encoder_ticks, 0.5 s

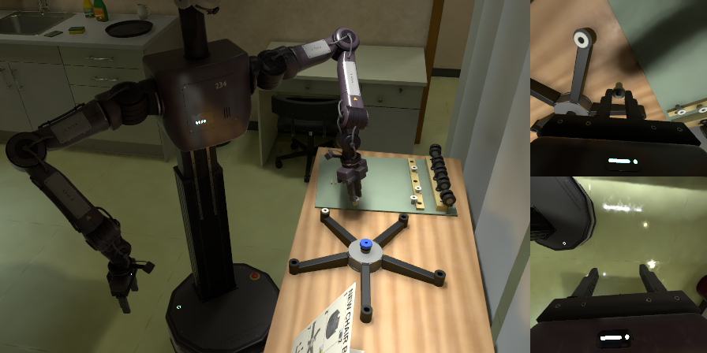R joints 69 79 -120 108 -41 -18 -128, 285 -382 2, 0 0 -100, 86 -51 0, 75. L joints 56 99 -92 123 -45 -22 124, 316 421 110, 21 7 -97, -31 95 0, 23. Torso joints 829. Base. Camera 1361 -419 1127, -74 35 -58, 45 89 -4
2831,2945,680,3276,1578,1845,597,75,2682,3179,996,3448,1539,1801,3456,23,829,0,0,2048

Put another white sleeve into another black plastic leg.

2831,2945,679,3276,1579,1845,597,75,2696,2955,1056,3467,1399,1703,3535,0,829,0,0,2048
